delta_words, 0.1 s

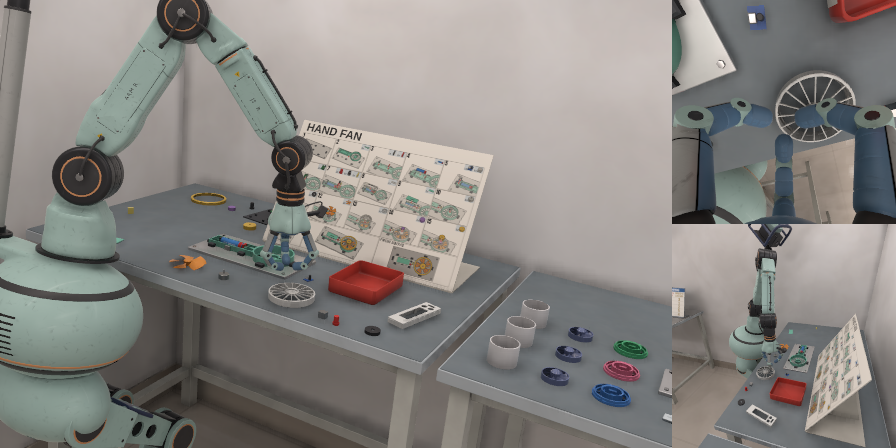R -52 592 1505, 3 100 1, 19 0 -98, 24, tips 0 -21 133, 17 10 132, -17 10 132. Base. Camera 646, 3 30 95, 100 -9 0

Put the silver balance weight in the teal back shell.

R right 10 down 1 near 16 cw 9t500500499i500500500m500500500 B500500500
